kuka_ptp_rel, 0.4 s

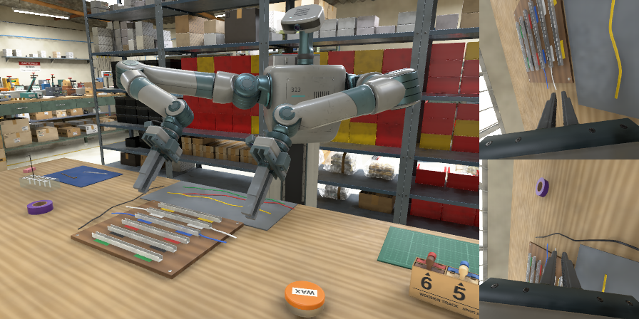R joints 34 102 -52 139 -144 69 6, 454 -591 46, 55 -43 -72, -57 44 -69, 13. L joints 94 -11 -103 79 -125 52 -23, 668 -316 45, 53 -45 -72, -55 46 -70, 13. Torso joints 613. Camera 1369 -421 350, -96 11 -25, 12 99 -1

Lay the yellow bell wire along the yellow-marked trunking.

R: PTP_REL {A1 -0.16, A2 1.87, A3 6.03, A4 -3.82, A5 23.25, A6 0.06, A7 -13.69}
L: PTP_REL {A1 1.83, A2 -0.53, A3 2.93, A4 -5.84, A5 21.08, A6 8.03, A7 -19.95}
